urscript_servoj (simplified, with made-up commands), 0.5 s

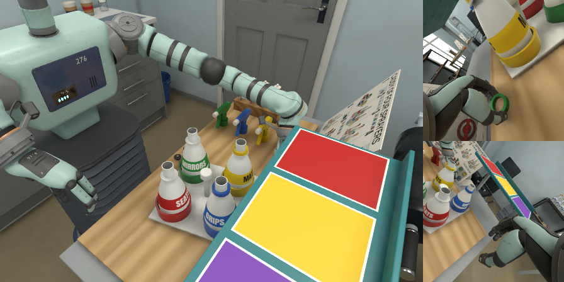R joints 88 91 -63 130 102 -78 73, 454 -231 254, 0 0 -100, 97 26 0, 38, tips 13 14 105, 20 64 105, 5 65 106. L joints 67 37 -38 41 113 -80 -40, 653 227 25, 0 0 -100, -42 91 0, 33, tips 13 -16 105, 20 -62 105, 5 -62 105. Torso joints 231. Base. Camera 792 -306 607, -44 61 -66, 82 57 -2
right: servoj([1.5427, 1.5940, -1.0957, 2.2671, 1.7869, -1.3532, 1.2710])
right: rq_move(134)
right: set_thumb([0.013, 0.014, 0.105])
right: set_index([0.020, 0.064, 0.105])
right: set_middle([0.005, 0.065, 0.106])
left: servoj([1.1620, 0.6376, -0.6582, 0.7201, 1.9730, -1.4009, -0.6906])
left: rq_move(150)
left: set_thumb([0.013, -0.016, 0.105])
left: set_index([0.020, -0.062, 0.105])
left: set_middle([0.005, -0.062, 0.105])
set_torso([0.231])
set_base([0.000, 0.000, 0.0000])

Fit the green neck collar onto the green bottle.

right: rq_move(133)
right: set_middle([0.005, 0.065, 0.105])
left: servoj([1.1793, 0.6858, -0.6554, 0.8106, 1.9903, -1.4519, -0.5927])
left: rq_move(197)
left: set_thumb([0.014, -0.026, 0.103])
left: set_index([0.019, -0.055, 0.104])
left: set_middle([0.005, -0.056, 0.103])
